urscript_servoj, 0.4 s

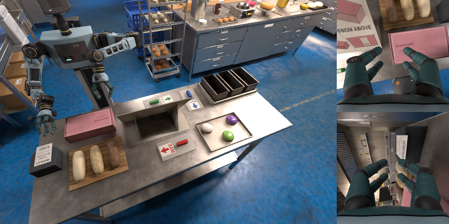R joints 18 27 -25 109 -15 -45 -135, 645 -203 121, 98 0 -17, -17 0 -98, 21, tips 19 -19 131, 19 19 131, -19 19 131, -19 -19 131. L joints 108 46 -95 106 -101 73 -37, 567 142 210, 54 -10 -84, -17 -99 0, 43, tips 18 29 131, 19 -30 131, -19 -31 132, -19 31 132. Torso joints 692. Base. Camera 1293 251 863, -58 24 -78, 36 93 2
servoj([0.3153, 0.4693, -0.4390, 1.9008, -0.2593, -0.7828, -2.3476]) # right
rq_move(207) # right
set_thumb([0.019, -0.019, 0.131]) # right
set_index([0.019, 0.019, 0.131]) # right
set_middle([-0.019, 0.019, 0.131]) # right
set_ring([-0.019, -0.019, 0.131]) # right
servoj([1.8935, 0.7995, -1.6566, 1.8518, -1.7706, 1.2816, -0.6403]) # left
rq_move(157) # left
set_thumb([0.018, 0.029, 0.131]) # left
set_index([0.019, -0.030, 0.131]) # left
set_middle([-0.019, -0.031, 0.132]) # left
set_ring([-0.019, 0.031, 0.132]) # left
set_torso([0.692])
set_base([0.000, 0.000, 0.0000])

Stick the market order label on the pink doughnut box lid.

servoj([0.3623, 0.4717, -0.4413, 1.6593, -0.2642, -0.5696, -2.3043]) # right
rq_move(177) # left
set_thumb([0.018, 0.026, 0.131]) # left
set_index([0.019, -0.027, 0.131]) # left
set_middle([-0.019, -0.026, 0.131]) # left
set_ring([-0.019, 0.027, 0.131]) # left
